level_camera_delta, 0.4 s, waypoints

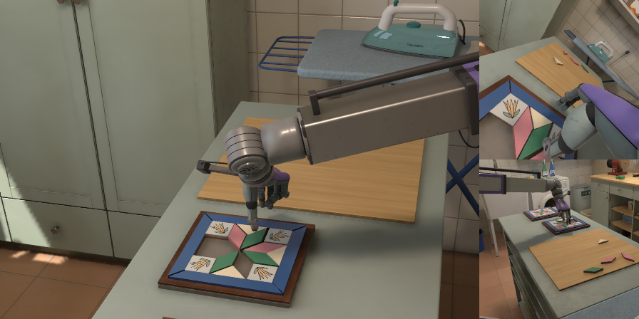R 9 753 1158, 1 100 0, 32 -1 95, 63, tips 15 8 122, 23 88 123, 7 85 123, -8 31 78, -18 32 70. Base. Camera 814, -2 48 88, 100 4 0

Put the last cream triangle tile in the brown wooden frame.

R504499606500507500478t500510500i500486500m500490500r500500499l500500500 B500500500
